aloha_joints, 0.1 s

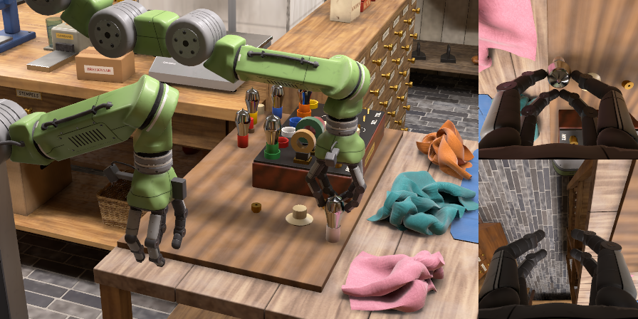R joints -2 -16 94 36 118 150 31, 503 -180 152, 0 0 -100, 0 100 0, 40, tips 18 -28 146, 18 28 146, -18 28 146, -18 -28 146. L joints -1 62 17 10 34 -106 35, 707 190 100, 0 0 -100, -100 -1 0, 37, tips 18 27 146, 18 -26 147, -18 -5 147, -18 9 147. Torso joints 742. Base. Camera 1036 -1121 821, -34 84 -43, 93 38 0
[-0.013, 1.075, 0.295, 0.166, 0.588, -1.856, 0.615, 0.30, 0.018, 0.027, 0.146, 0.018, -0.026, 0.147, -0.018, -0.005, 0.147, -0.018, 0.009, 0.147, -0.042, -0.278, 1.638, 0.622, 2.066, 2.614, 0.537, 0.32, 0.018, -0.028, 0.146, 0.018, 0.028, 0.146, -0.018, 0.028, 0.146, -0.018, -0.028, 0.146, 0.742, 0.000, 0.000, 0.000]

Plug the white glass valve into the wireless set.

[-0.013, 1.075, 0.295, 0.166, 0.588, -1.856, 0.615, 0.10, 0.018, 0.011, 0.141, 0.018, -0.003, 0.139, -0.018, 0.017, 0.135, -0.018, -0.012, 0.136, -0.042, -0.278, 1.638, 0.622, 2.066, 2.614, 0.537, 0.32, 0.018, -0.028, 0.146, 0.018, 0.028, 0.147, -0.018, 0.028, 0.147, -0.018, -0.028, 0.147, 0.742, 0.000, 0.000, 0.000]
